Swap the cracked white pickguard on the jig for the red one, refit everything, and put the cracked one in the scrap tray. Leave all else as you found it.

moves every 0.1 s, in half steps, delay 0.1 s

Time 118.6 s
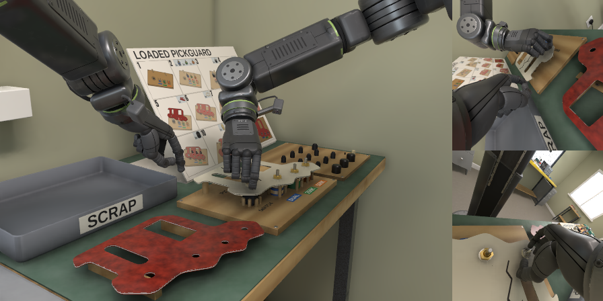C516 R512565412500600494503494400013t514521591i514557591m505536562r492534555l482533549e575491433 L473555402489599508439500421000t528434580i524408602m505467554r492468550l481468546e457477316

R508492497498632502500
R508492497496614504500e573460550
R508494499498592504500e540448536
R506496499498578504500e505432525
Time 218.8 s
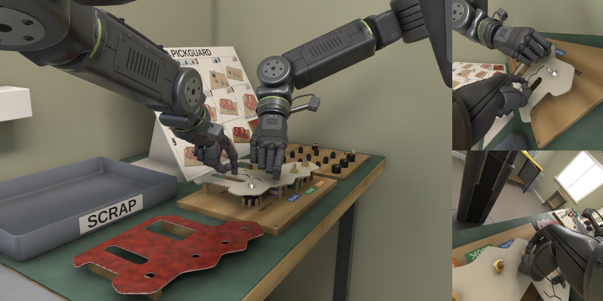C516 R524565423499600494492494400002t515529589i516550591m506536560r491534553l482533548e592491448 L496563419493599514443507418000t528434580i524407601m505467554r492468550l481468546e460492332

R500498500500510500500t499496501i499504500r500500502e510496505
R500498502500572500500t499495501m500500502e566490527
R502498502500616500500i499504501l500500501e598476540
R504496502500638500500i500502501 Li498531505
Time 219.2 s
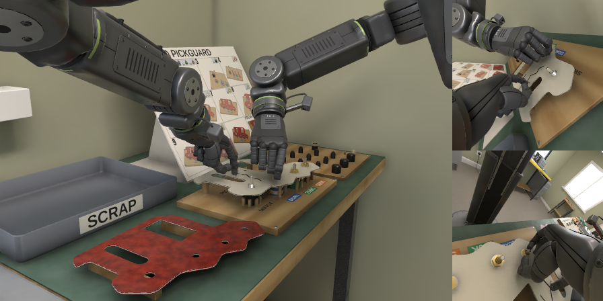C516 R524564423500600494496494400007t515525590i515553591m506536562r491533555l482533549e589491446 L496563419493599514443507418000t528434580i524406601m505467554r492468550l481468546e460492332

R504498502500644502500t500500501
R502500502498642502500t500501500i500498500e546402523
R502498502496610504500t500505500i500495500
R502496502495564506500
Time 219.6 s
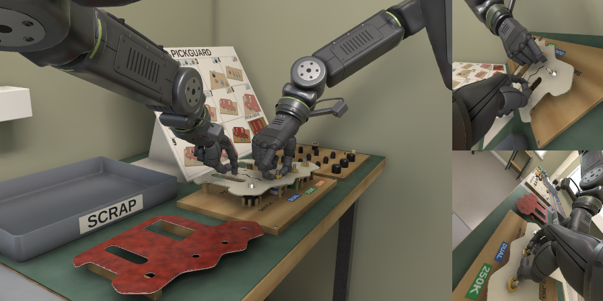C516 R525565424496600498425496434008t514524590i515554592m506536562r491533555l482533550e602484452 L496563419493599513443507418000t528434580i524406601m505467554r492468550l481468546e460492332

R500496500496496502500e518514502
R500496496498432500500t500498500i500499499e517578496
R500498496498386500500t501502498i501495497m500500499r500500499l501500499 Li499532505
R498500498498364502500t501506496i501493496m500500497r500500497l501500498e444584474
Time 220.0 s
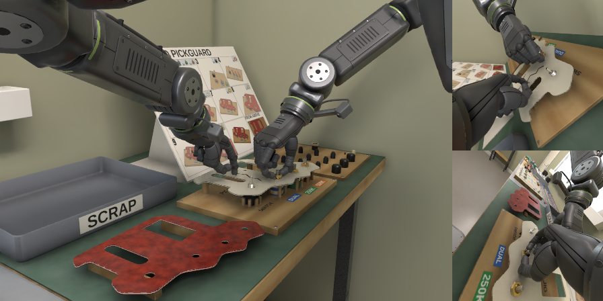C516 R525564424496600497425495434005t514526591i515551592m506536562r491533555l482533550e603480452 L496563419493599513443507418000t528434580i524406601m505467554r492468550l481468546e460492332

R498502498496354502500t501508496i502492496
R498502498496356502500t500505498i501493497e380526455
R500500498496388500500t500502500i500497499m500500501r500500501 Li499532504
Rt500499501i500501500m500500502l500500501
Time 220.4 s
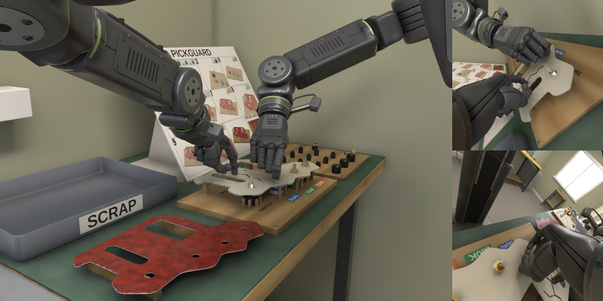C516 R524564423499600494482494402002t515528589i515550591m506536559r491533553l482533548e593491448 L496563419493599514443507418000t528434580i524406601m505467554r492468550l481468546e460492332

R500500502500502500500t500498500i500502500
R500500502502566500500t500497501i500502500r500500501e556486526
R502498502502612500500t500498500
R504496502500636500500
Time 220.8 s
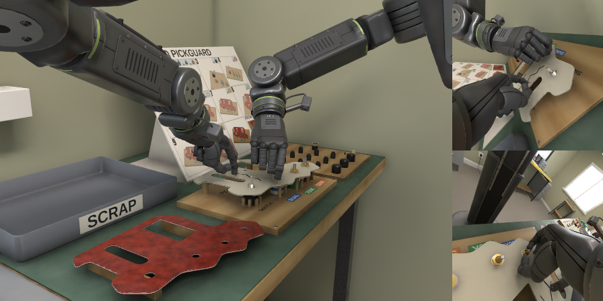C516 R524564423499600494491494401006t515526590i515552591m506536561r492533554l482533549e588491446 L496563419493599514443507418000t528434580i525406601m505467554r492468550l481468546e460492332

R504496502498646500500t500501500e595442534
R502500502498646502500t500501501i500499501m499500501r500500501l500500501
R502498504496614504500t500500501i500499500
R502498502t500503499i500497499r500501500
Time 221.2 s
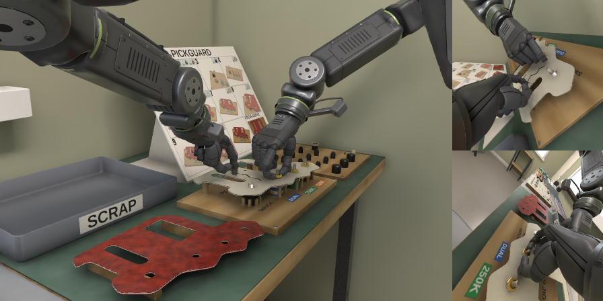C516 R525565424497600498426496433006t515526590i515553592m505536562r492533555l482533549e602483452 L496563419493599513443507418000t528434580i524407602m505467554r492468550l481468546e460492332

R500496498496498504500t501507497i501493497m500500498r500500498l500500498e516514502
R501496494498438500500t501509496i502491496m501500497l501500498e514570497
R498498496500392500500r500500497
R498500498498366500500t500508497m500500497l501501498e446580476
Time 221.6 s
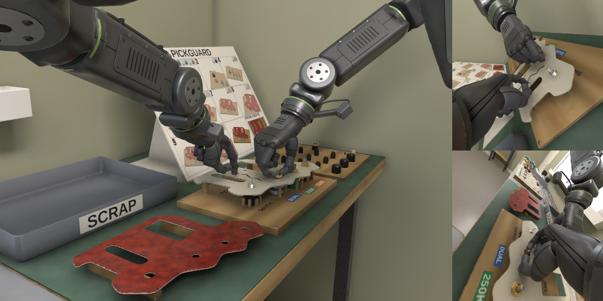C516 R525564424496600497425494434002t515528589i516550591m505536559r492533553l482533548e603479452 L496563419493599513443507418000t528434580i525407602m505467554r492468550l481468546e460492332

R498500498498356502500t501508497i501492496r500500498
R500500498496354502500t501507498i501493497m500500498r500500498
R500500496496384500500t501503499i500496499m501500500r500500499
R500502498498426500500t500499500i500499500m500500502r500500501l500499501
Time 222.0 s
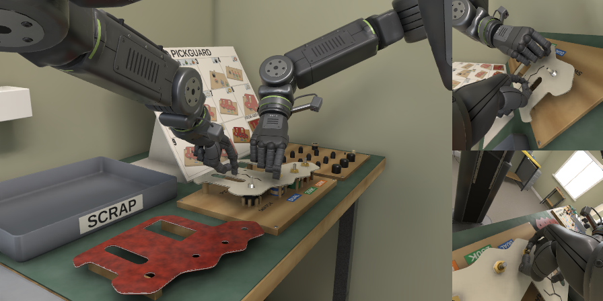C516 R524564423498600495480494402001t515529589i516551591m505536557r492534551l482534546e593490448 L496563419493599513443507418000t528434580i525407601m505467554r492468550l481468546e460492332

Rt500498500i500501500 Li498532504
Rt500498500i500502499m500500501
Rt500498500i500502500
Rt500496501i500503500
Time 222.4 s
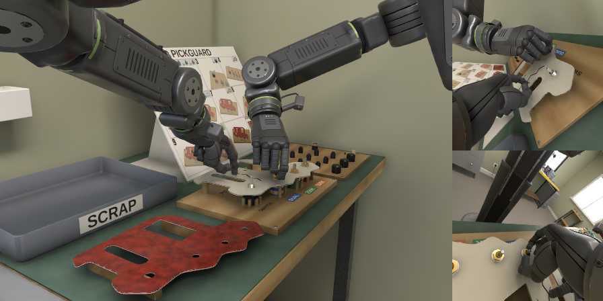C516 R525564423500600493511493401005t515527590i516552591m505536559r492533552l482533547e585492445 L496563419493599514443507418000t528434580i524407601m505467554r492468550l481468546e460492332

Rt500497500
Ri500502500m500500501r500500501l500500501
Rt500499500i499502500m500500502r500500502
R500500500m499500503l500500501
Rt500499501i499501500l500500501
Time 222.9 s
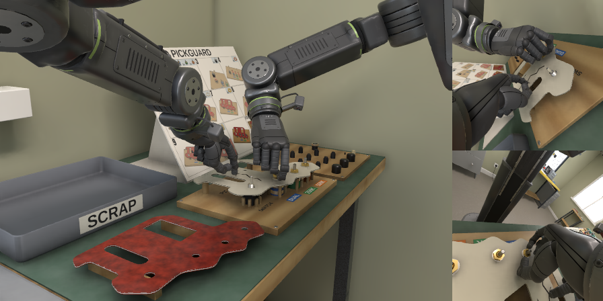C516 R525564423500600493512493401010t514523590i516556591m506536560r492533553l482533548e585492445 L496563419493599513443507418000t528434580i524407601m505467554r492468550l481468546e460492332

Rr500500501l500500501
Rm500501501r500500501l500500501
Rt500499500
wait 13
R500500500500516500500e507494507
R500500500498528500500t500503500i500497500
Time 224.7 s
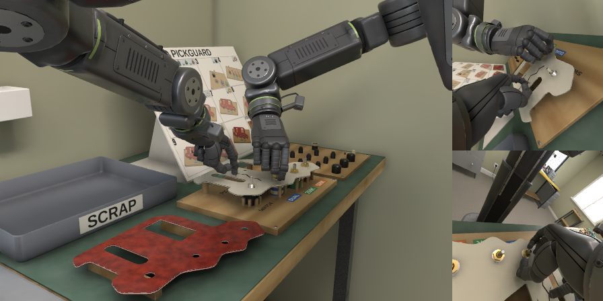C516 R525564423500600493512493401012t514522590i515557591m505537562r492533555l482533549e585492445 L496563419493599513443507418000t528434580i524407601m505467554r492468550l481468546e460492332

R500500500498528500500t500505500i500495500
hold
R498500500500508500500i500495500
Ri500495500
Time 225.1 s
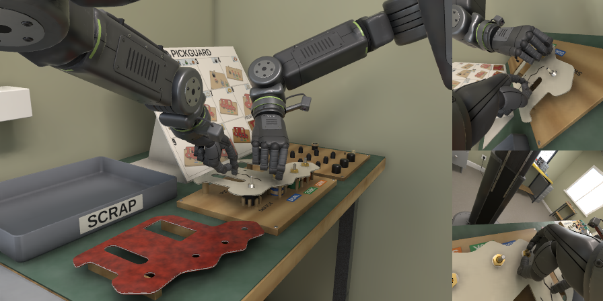C516 R525564423500600493500493400006t514526591i515553592m505537562r492533555l482533549e588492446 L496563419493599513443507418000t528434580i524407601m505467554r492468550l481468546e460492332

Rt500497500i501495500
Rt500499499i500499499
Rt501503498i501497498m500500498r500501499l501500499
Rt501506497i501495496m500500497r500500497l501500498
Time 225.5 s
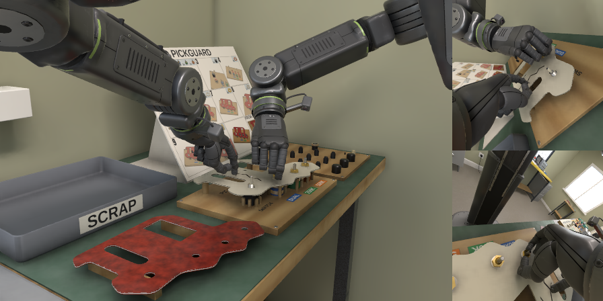C516 R525564423500600493498493400004t515526590i515550592m505537561r492534554l482533549e588492446 L496563419493599513443507418000t528434580i524407601m505467554r492468550l481468546e460492332

hold
Rt500506498i501493497m500500497r500500498l500500498
Rt500505499r500500498l500500498
Rm500500497r500500498
Rr500500498l500501498
Rm500500497r500500498
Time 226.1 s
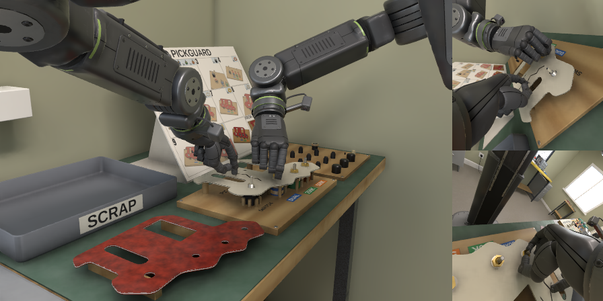C516 R525564423500600493498493400003t515527590i515549591m505537557r492533551l482533546e588491446 L496563419493599513443507418000t528434580i524407601m505467554r492468550l481468546e460492332

Rr500500498l500501498
hold
Rm500501498r500501499l500501498
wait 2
R500500502r499501499
R500498502
hold
R500496502
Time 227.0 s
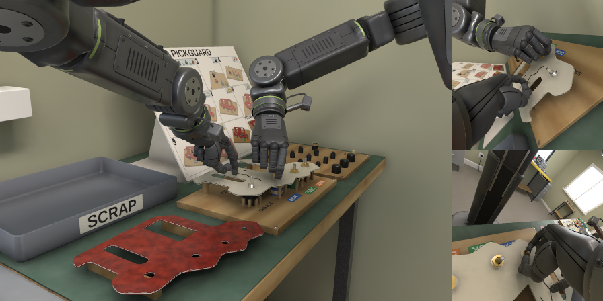C516 R525564423500600493498493400003t515527590i515549592m505538553r491535547l482535543e588491446 L496563419493599514443507418000t528434580i524407601m505467554r492468550l481468546e460492332

R500494500
R500494500
R500492500
hold
R500490500
R500500500 L500500500500500500500
Rt501508496i502491495r500501499
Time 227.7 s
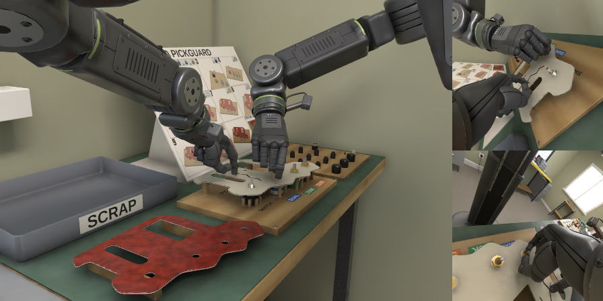C516 R525564423500600493498493400003t514527590i515549593m505538553r491535547l482535543e589491446 L496563419493599514443507418000t528434580i524407601m505467554r492468550l481468546e460492332

Li498530504
Li498524502
Li498516501
Li499512501
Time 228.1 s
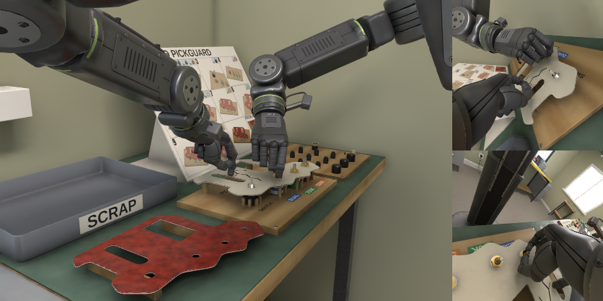C516 R524564423499600493498493400004t515527591i516548592m505538553r491536547l482535543e589491446 L496562420495599516443510418000t528434580i524421605m505467554r492468550l481468546e459492331

Li499509501
Li499506500
Ri501492497 Li499505500
R500504502
Li499501501
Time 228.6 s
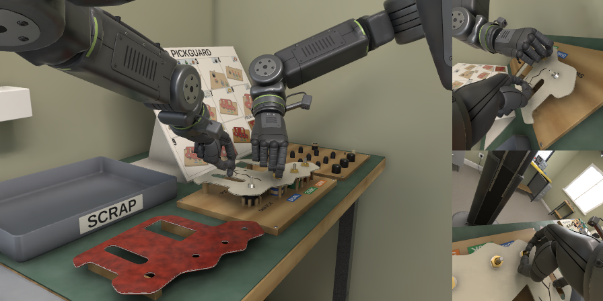C516 R524564423500600493498493400004t515527591i516548592m505538553r491536547l482535542e589491446 L496562419495599515443509418000t528434580i524423605m505467554r492468550l481468546e459492331

Li499499500
R502506500 Li499498500
Rt500508496i500494497 Li499496500
Rt500503499i500497499 Li499495500
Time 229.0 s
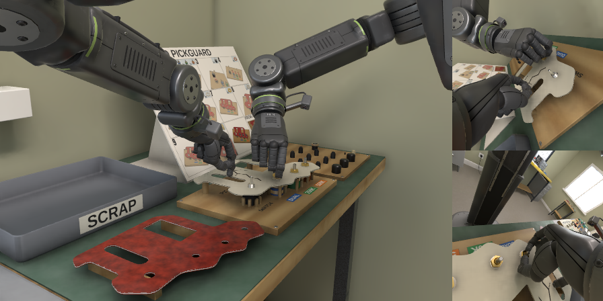C516 R524564423500600493498493400004t515527591i516548591m505538553r491536547l482535542e589491446 L496562419494599515443509418000t528434580i523421605m505467554r492468550l481468546e459492331

Rt500499500i501500500 Li500495499
Ri500501500 Li500496499
Rt500498500i500502500 Li500497499
Rt500498500i500503500 Li501497499
